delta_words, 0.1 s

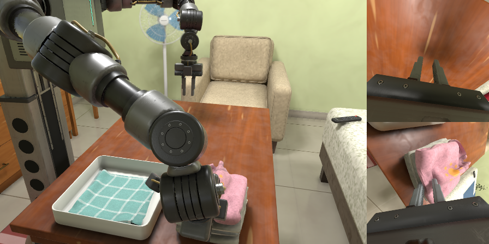R 48 424 445, 19 76 62, 22 -65 73, 20. L 19 409 1123, -2 99 -14, 99 0 -15, 24. Camera 510, 0 44 90, 100 0 0

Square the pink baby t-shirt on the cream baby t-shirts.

R left 3 up 6 near 12 tipnear 3 tipleft 1 L right 0
